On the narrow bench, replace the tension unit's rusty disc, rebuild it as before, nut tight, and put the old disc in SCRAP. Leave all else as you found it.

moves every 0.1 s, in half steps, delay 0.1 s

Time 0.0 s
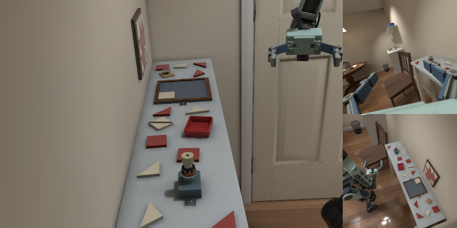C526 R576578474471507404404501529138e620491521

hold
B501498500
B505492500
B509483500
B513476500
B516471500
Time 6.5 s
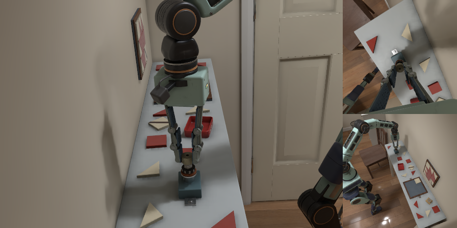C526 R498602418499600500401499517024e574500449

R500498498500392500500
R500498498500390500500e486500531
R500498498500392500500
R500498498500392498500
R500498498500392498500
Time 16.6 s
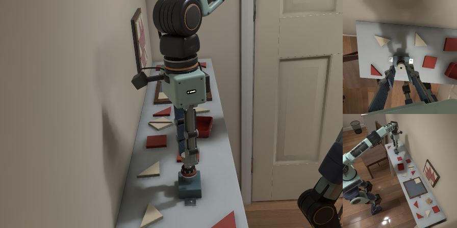C526 R498601418500600500470500595033e559511478

R500502500500500500500
hold
hold
R500500500500544500500
R500500500500586500500
R500498500500602498500
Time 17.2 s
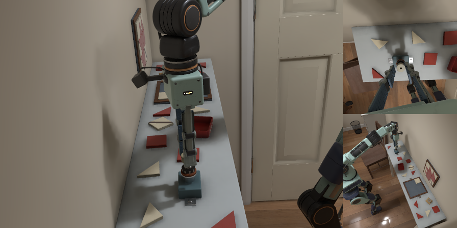C526 R498601418499600500492500600033e560511477

R502500500500602498500
R500500500500604500500e508486488
R500500500500604500500
R500500500500604498500
R500500500500602498500
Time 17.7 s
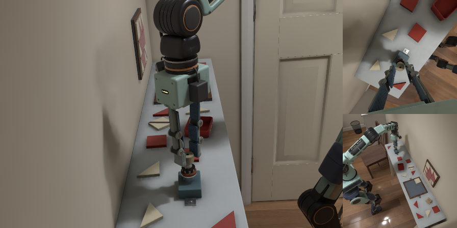C526 R498601418499600499578501563033e562507473

R500500502500604500500
R500500502500604500500
R500500500500602500500
R500502500500602498500e507494484
R500500500500604498500
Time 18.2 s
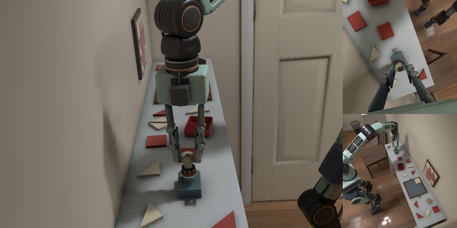C526 R498601418499600500596501471033e565503468

R498500502500604500500
R500500500500602500500
R500500500500602498500
R498500500500602500500
R500500500500604500500
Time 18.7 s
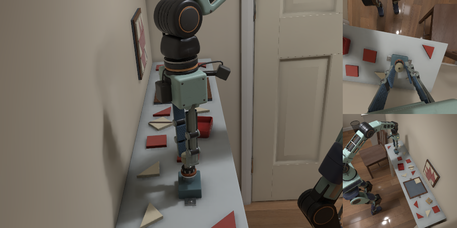C526 R498601418499600500530500405033e568501462

R502500500500604498500e509496482
R500500502500604498500
R500502502502604500500
R500500500502602500500
R500500500500602500500
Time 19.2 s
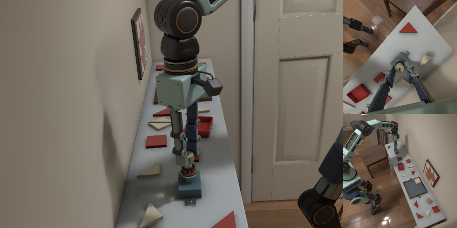C526 R498601418499600500437500422033e571500456

R500500502500602500500
R500500500500604500500
R500500500500604500500e507500484
R500502502500604500500
R500500502500596500500
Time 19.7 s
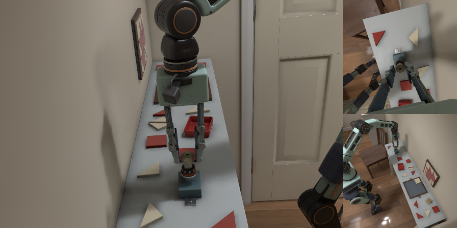C526 R498601418500600500400500508033e573500450

R500500498500560500500
hold
hold
R500500500500500500467
hold
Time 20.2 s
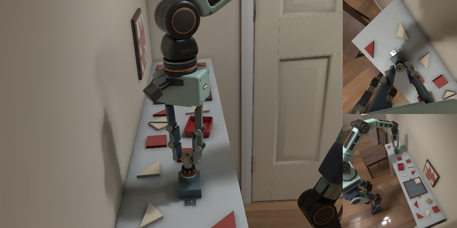C526 R498601418500600500410500543033e575500448

hold
hold
R500500500500492500500
R500500500500456500500
R500500500500418500500
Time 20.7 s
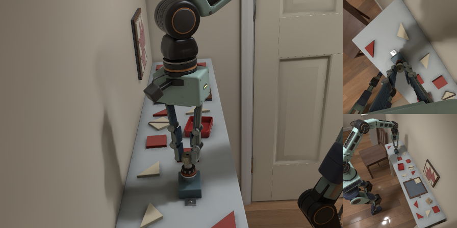C526 R498601418500600500407500537024e574500448

R500500500500400500500
R500500500500396500500
R500500500500396500500
R500500500500398500500
R500500500500396500500
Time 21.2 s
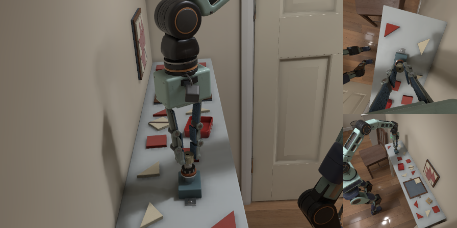C526 R498601418499600501415500448024e572500453

R500500498500396500500
R500498498500396500500
R500498498500398500500e486506529
R500498498500396500500
R499498496498396500500
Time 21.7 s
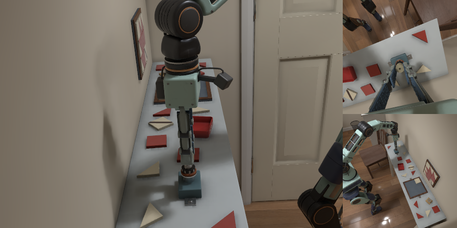C526 R498601418499600501496501400024e570500459

R499498496498398500500
R499498496500396500500
R499498496500396500500
R499498494498396500500
R501498494498396500500
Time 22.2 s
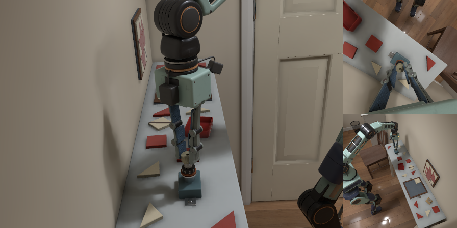C526 R498601419499600501580501440024e567502465

R501498494498396500500
R501498494498396500500
R501496494498398500500
R501496494498396500500
R501496494498396502500e488514523
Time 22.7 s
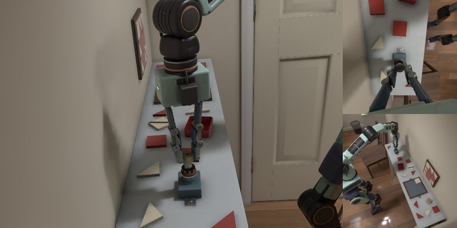C526 R498601419500600500594500533023e564505470

R501496494498398502500
R501496494498396500500
R501496494498396500500
R501496494498396500500
R501496494498396500500
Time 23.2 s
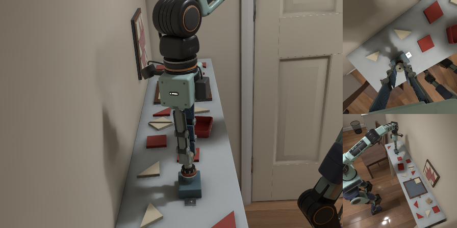C526 R498602419500600500526500597023e561509475

R501496494498404500510
R501496494498440500500
R501498496498478500500
hold
R500500500500500500500
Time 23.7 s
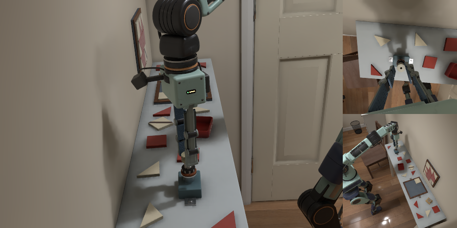C526 R498601418500600500470500595033e560511478

hold
hold
hold
R500500500500544500500
R500500500500588500500e505490493
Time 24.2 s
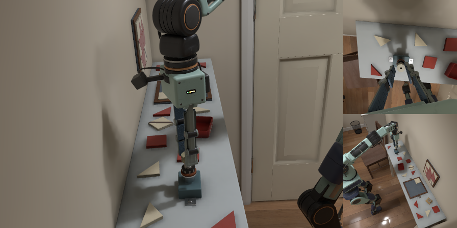C526 R498601418500600500474500597033e560511478

R500500500500602500500
R502502500500604498500
R500500500500602498500
R500500502500604500500
R500500502500604500500
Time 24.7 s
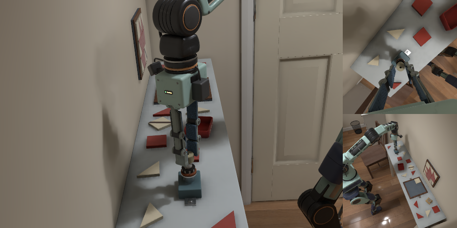C526 R498601418500600500564501577033e562508474

R500500500500604498500
R500500500500604498500
R500500500500604500500e507490486
R500500500500602500500
R500502502500602498500
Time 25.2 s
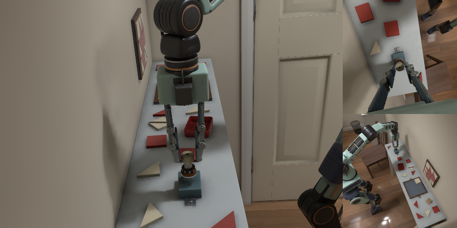C526 R498601418499600500599501490033e564504469

R500500500500604500500
R500498500500604500500
R500500500500604500500
R498502500500602500500
R500500500500602498500
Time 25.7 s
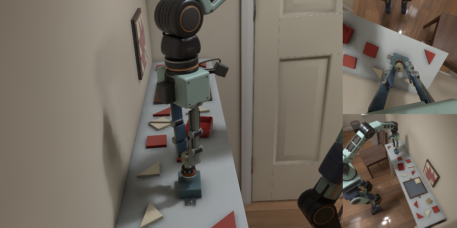C526 R498601418499600500548501412033e568501464

R500498500500602498500
R500500502500604500500
R500502500500604500500e509496484
R500502500500602500500
R500500502500604500500
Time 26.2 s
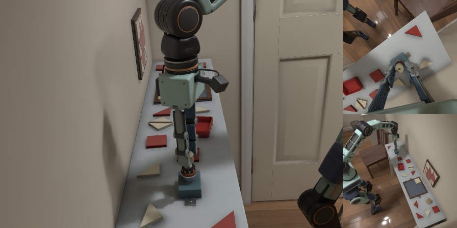C526 R498601418499600500454499411033e570500458

R500500500500604500500
R500500500500604498500
R500500500500602498500
R500500502500602500500
R500500500500602500500
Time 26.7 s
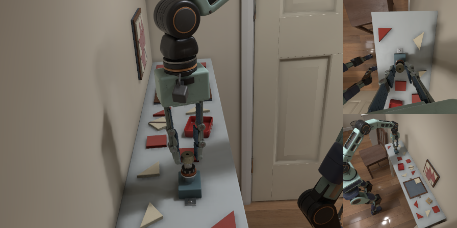C526 R498601418500600500401500488033e573500452

R500500500500596500500
R500500500500560500500
hold
R500500500500502500500
R500502500502500500467
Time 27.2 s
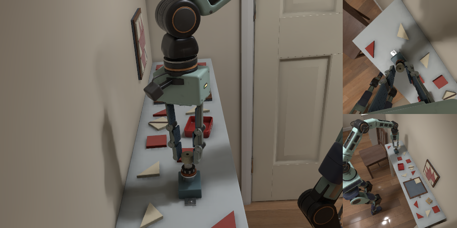C526 R498601418500600499410500543033e575500447

hold
R500500500
hold
R500500502500492500500
R500500500500456500500
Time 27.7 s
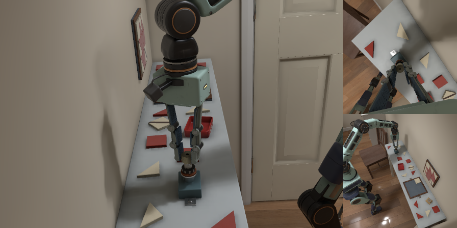C526 R498601418499600500409499542024e575500447

R500498500500418500500e489496527
R500498500500400500500
R500498500500396500500
R500498500500396500500
R500498500500396500500
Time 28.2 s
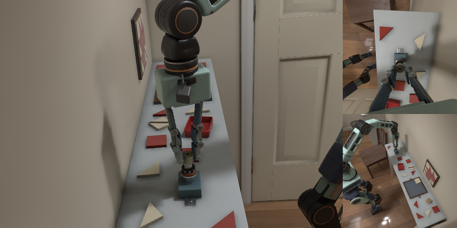C526 R498601418499600501407499464024e573499452

R500498500500398500500
R500498498500396500500
R500498498500396500500
R500498498500398500500
R500498498500396500500
